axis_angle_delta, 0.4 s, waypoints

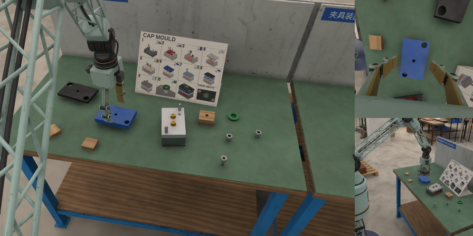R 859 127 81, 0 0 -100, 99 -11 0, 120. Base. Camera 11 -265 943, 69 9 -71, 15 -99 2

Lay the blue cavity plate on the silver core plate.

position: 0.0 0.0 -3.5; rotation: 0.22 0.61 0.76 0.3
